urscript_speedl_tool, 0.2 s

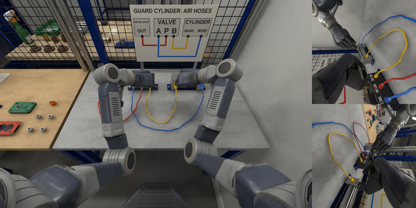R 134 442 473, 0 77 63, -100 0 0, 18, tips 15 24 124, 15 70 125, 6 44 74, -10 40 66, -22 39 60. L -52 444 471, 0 75 67, -100 0 -1, 17, tips 16 -24 124, 15 -70 125, 6 -43 74, -10 -41 66, -21 -40 59. Base. Head 0 52. Camera 594, 0 79 62, 100 0 0

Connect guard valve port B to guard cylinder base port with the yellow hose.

speedl(in_tool([0.041, -0.023, -0.112, 0.00, 0.00, 0.00]), a=5) # right
rq_move(208) # right
set_thumb([0.000, 0.000, 0.000]) # right
set_index([0.000, 0.000, 0.000]) # right
set_middle([0.000, 0.000, 0.000]) # right
set_ring([0.000, 0.000, 0.000]) # right
set_little([0.000, 0.000, 0.000]) # right
speedl(in_tool([0.033, 0.024, -0.109, 0.00, 0.00, 0.00]), a=5) # left
rq_move(209) # left
set_thumb([0.000, 0.000, 0.000]) # left
set_index([0.000, 0.000, 0.000]) # left
set_middle([0.000, 0.000, 0.000]) # left
set_ring([0.000, 0.000, 0.000]) # left
set_little([0.000, 0.000, 0.000]) # left
set_base([0.000, 0.000, 0.00])
set_head([0.00, 0.00])
